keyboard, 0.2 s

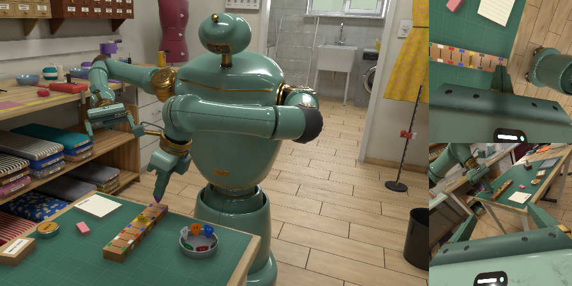R -287 339 973, 40 24 -89, -92 15 -37, 110. L -114 398 731, -28 95 10, 35 0 94, 0. Camera 464, 1 35 94, 100 -4 0

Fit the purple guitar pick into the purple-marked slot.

L> f1
